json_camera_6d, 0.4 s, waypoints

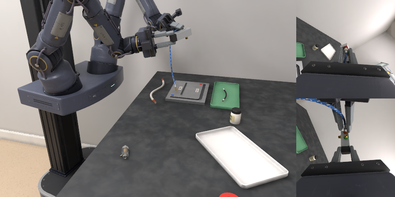R 90 -233 1012, 96 -12 -24, -23 -83 -50, 28. L 138 -276 1054, 44 36 -82, -60 -57 -57, 19. Camera 504, -2 -90 -43
{"right": {"position": [0.090, -0.233, 1.012], "rotation": [0.134, -0.536, 0.834, -0.230, -0.835, -0.500], "gripper": 0.028}, "left": {"position": [0.138, -0.276, 1.054], "rotation": [0.674, -0.738, 0.033, -0.597, -0.570, -0.565], "gripper": 0.019}}

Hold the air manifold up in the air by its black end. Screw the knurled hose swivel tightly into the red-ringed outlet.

{"right": {"position": [0.091, -0.233, 1.011], "rotation": [0.134, -0.537, 0.833, -0.233, -0.834, -0.501], "gripper": 0.000}, "left": {"position": [0.138, -0.276, 1.055], "rotation": [0.897, -0.097, 0.430, 0.075, -0.928, -0.364], "gripper": 0.018}}
